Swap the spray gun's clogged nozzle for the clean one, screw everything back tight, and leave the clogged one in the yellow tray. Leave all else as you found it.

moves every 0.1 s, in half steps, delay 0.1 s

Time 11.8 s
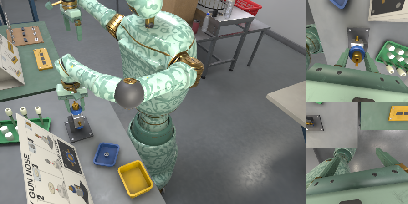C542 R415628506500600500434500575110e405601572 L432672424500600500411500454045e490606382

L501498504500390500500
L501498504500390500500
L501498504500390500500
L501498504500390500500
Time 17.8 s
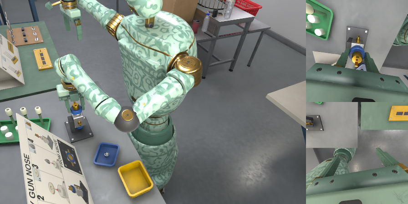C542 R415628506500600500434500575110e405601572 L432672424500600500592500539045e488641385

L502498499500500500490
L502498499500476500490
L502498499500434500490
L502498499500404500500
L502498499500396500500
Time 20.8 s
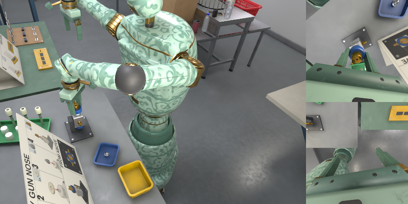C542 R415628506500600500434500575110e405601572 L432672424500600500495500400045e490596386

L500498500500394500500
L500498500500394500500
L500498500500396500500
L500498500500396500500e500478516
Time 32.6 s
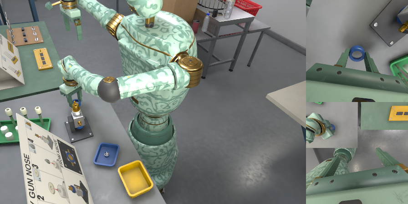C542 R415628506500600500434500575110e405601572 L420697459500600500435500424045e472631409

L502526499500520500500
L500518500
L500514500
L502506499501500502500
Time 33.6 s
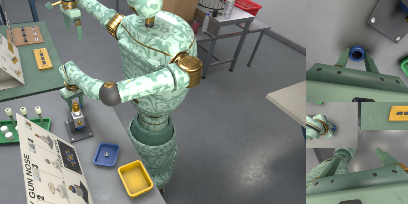C542 R415628506500600500434500575110e405601572 L420702459500600500429500430045e472635409

hold
L500500500
L501496502
L501480502500506500500
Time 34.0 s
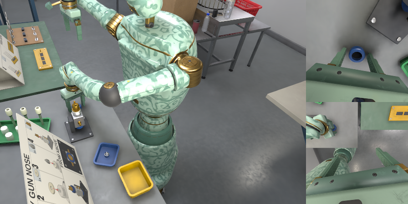C542 R415628506500600500434500575110e405601572 L420702459500600500429500430064e472635409

L500458500500516500500
L501432498500536500500
L501412498500558500480
L503400495498572501500
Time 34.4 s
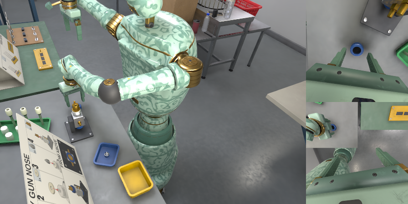C542 R415628506500600500434500575110e405601572 L420689458500600500413500451058e472628407

L505392488498576501500
L507392480499578498500
L511396470499578498500
L517408454499576498500
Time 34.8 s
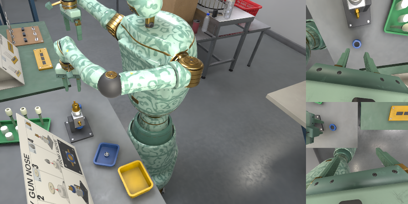C542 R415628506500600500434500575110e405601572 L421666454499600500400499507044e474618404

L523424438499574498500
L527454421500574500500
L529482407500572500500
L531502407499568498500e540540438
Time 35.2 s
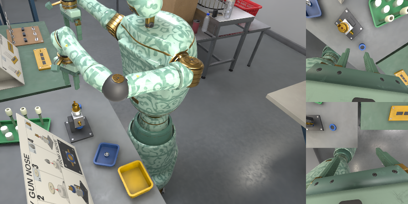C542 R415628506500600500434500575110e405601572 L427655438499600501419499559044e481617391

L528514418498562499500e536546449
L520530443498554499500e527552468
L513542463498546499500e520548480
L508546483499532498500e512536491
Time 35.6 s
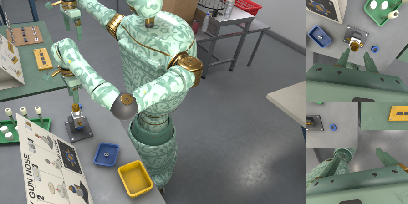C542 R415628506500600500434500575110e405601572 L431660425499600500450500587044e487627383

L503542495499520498500e507530496
L502532499
L501520502500502500460
L501508502500500500460
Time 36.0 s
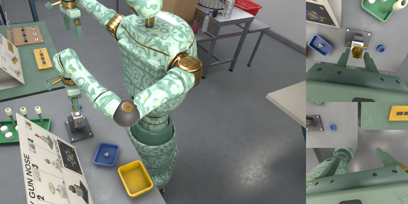C542 R415628506500600500434500575110e405601572 L432668424500600500458500591038e488633383

L500502500500500500462
hold
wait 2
L502484499
L502466499
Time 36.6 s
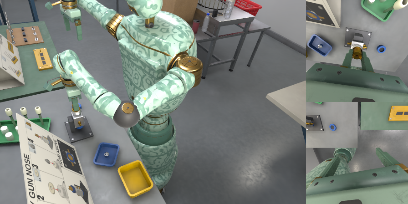C542 R415628506500600500434500575110e405601572 L432668424500600500458500591026e488632383

L501452504
L504450509
L512460530
L521472557
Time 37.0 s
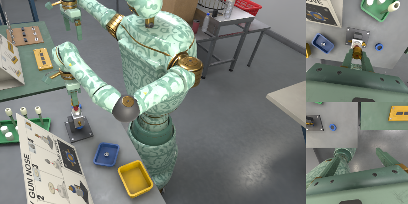C542 R415628506500600500434500575110e405601572 L432658426500600500458500591026e487623383

L527484580
L533494593e474486534
L533514593
L530534583
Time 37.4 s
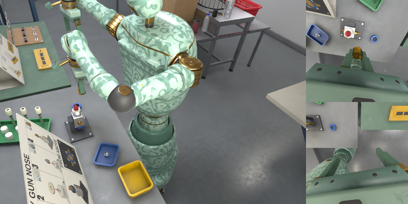C542 R415628506500600500434500575110e405601572 L438656443500600499458500591026e482619390

L526562566
L520584551
L514598536e495588522
L509600525
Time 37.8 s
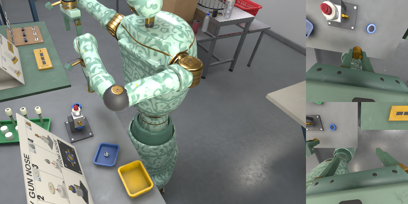C542 R415628506500600500434500575110e405601572 L443671456501600500458501591026e479632395

L506596515
L504586507
L504572501
L502558499e519554508
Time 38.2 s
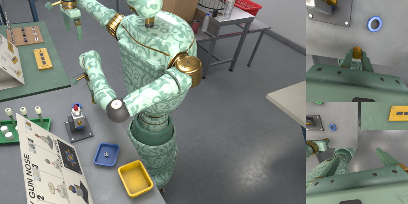C542 R415628506500600500434500575110e405601572 L444691459501600500458500591026e481648398

L502542499e515542509
L502526499
L500518500
L500512500
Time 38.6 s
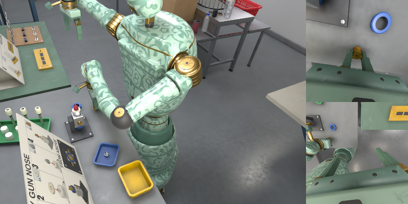C542 R415628506500600500434500575110e405601572 L444699459500600500458500591026e484655399

L500506500
hold
hold
L500504500500500500518
hold
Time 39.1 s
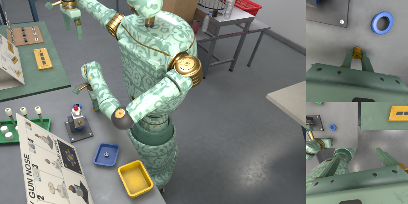C542 R415628506500600500434500575110e405601572 L444700459500600500458500591026e484655400

hold
hold
L502488501500504500500
L502472501500510500500
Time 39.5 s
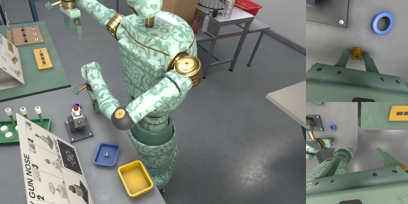C542 R415628506500600500434500575110e405601572 L444700459500600500458500591044e484655400

L500450500500526500500
L499426498500550500500
L499408496500570500490e482448494
L498400492500580500500e482444496
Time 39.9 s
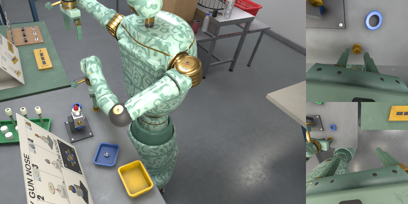C542 R415628506500600500434500575110e405601572 L444688459500600500485500599044e481646398

L493398483500584500500e485440491
L490398471500584500500e492424484
L486410454498582499500e503416470
L480428439498580499500e514428465
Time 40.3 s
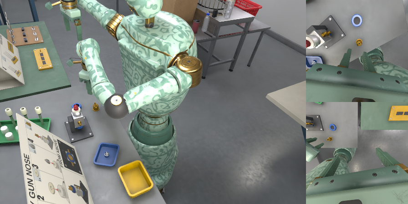C542 R415628506500600500434500575110e405601572 L442666454500600500546500589034e479630394

L474452424500582500500e523454461
L468476411500582500500e527484460
L468496409500578500500e523518469
L472510416499570498500e518538481
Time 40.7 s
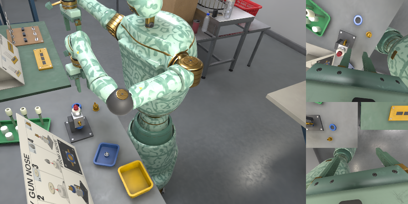C542 R415628506500600500434500575110e405601572 L436657437500600500588500547034e484626386

L479522435498562501500
L487536458498554501500
L492542477498542501500
L496540493498528501500
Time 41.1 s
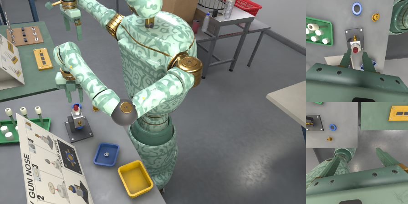C542 R415628506500600500434500575110e405601572 L432663425500600500600500504034e487637386

L500532500498514501500
L502522501500506500500
L502512501500502500466
hold
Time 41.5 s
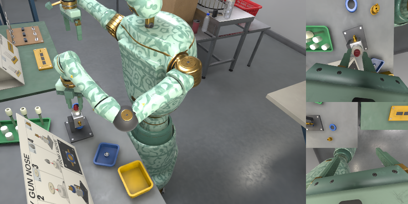C542 R415628506500600500434500575110e405601572 L432669424500600500600500494034e487643387

hold
hold
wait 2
L501500502500454500500
L501500502500408500500e503476489
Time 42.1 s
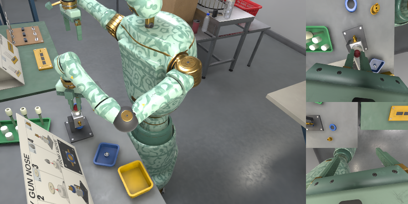C542 R415628506500600500434500575110e405601572 L432669424500600500600500498018e487641386

L500500500500390500500
L502500499500388500500
L502500499500386500500
L502500499500388500500e505464486
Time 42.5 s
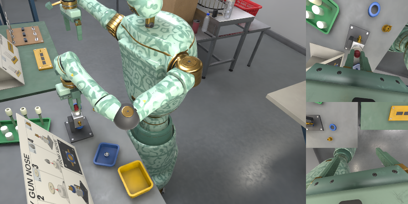C542 R415628506500600500434500575110e405601572 L431669424500600500570500571018e488633383

L502500499500390500500
L502500499500390500500
L502500499500390500500
L502500499500390500500
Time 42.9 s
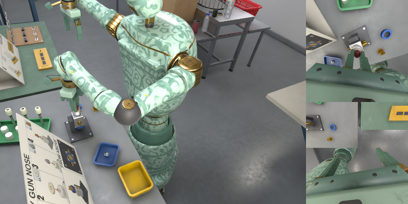C542 R415628506500600500434500575110e405601572 L431669424500600500494500600018e489625381

L502500499500390500500
L502500501500390500500
L502500501500390500500
L501500502500390500500
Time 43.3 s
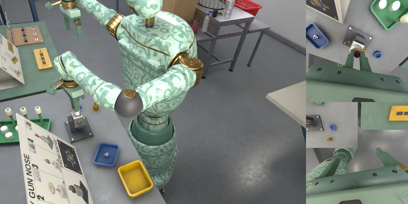C542 R415628506500600500434500575110e405601572 L431669424500600500422500563018e490615381

L501500502500390500500
L501500502500390500500
L501500502500390500500
L501500502500390500500
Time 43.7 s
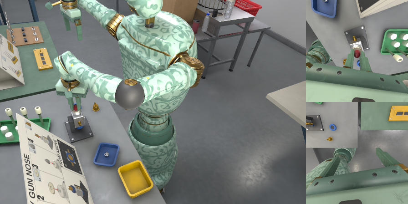C542 R415628506500600500434500575110e405601572 L432669424500600500401500485018e490606382

L501500502500390500500
L501500502501390502500
L501500502501392502500
L498500501500392500500
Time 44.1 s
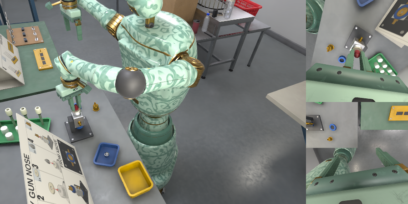C542 R415628506500600500434500575110e405601572 L432669424500600500444500417018e491597385

L498500501500390500500
L498500501501388502500
L498500501501390502500
L498500501500390500500
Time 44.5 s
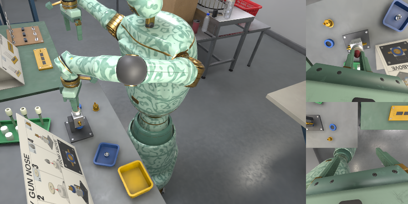C542 R415628506500600500434500575110e405601572 L432669424500600500524500403018e491589390

L498500501500390500500e500482515
L500500500500390500500e501494504
L499500498501390502500e501496502
L499500498500390500500e500500500
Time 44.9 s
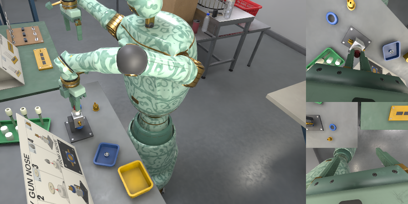C542 R415628506500600500434500575110e405601572 L432669424500600500588500452018e491586392

L499500498500390500500
L499500498498398501500
L499500498498436501500e500482516
hold
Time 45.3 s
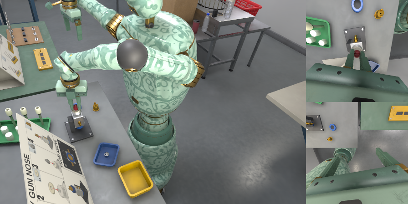C542 R415628506500600500434500575110e405601572 L431669424500600500597500526018e490582396

hold
hold
L499500498500500500513
hold
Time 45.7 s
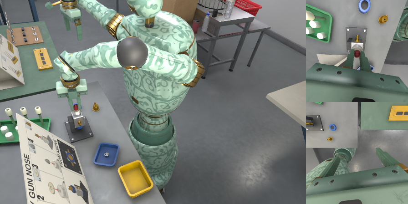C542 R415628506500600500434500575110e405601572 L431669424500600500595500530019e490583396

hold
hold
L502498501498508501500
L502500501498546501500
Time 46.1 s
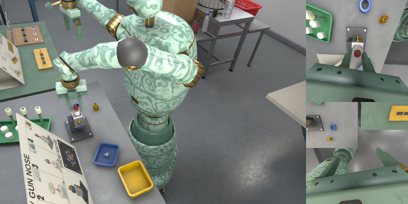C542 R415628506500600500434500575110e405601572 L431669424500600500596500529031e490583396

L501500502500588500500
L500500500502606499500
L499500498500608500500
L500498500500608500500
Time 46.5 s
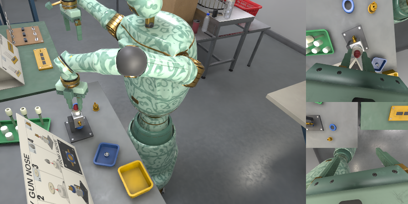C542 R415628506500600500434500575110e405601572 L431669424500600500594500467031e491591389

L502498501500610500500
L502500499500608500500
L500500500500608500500
L500500500500608500500
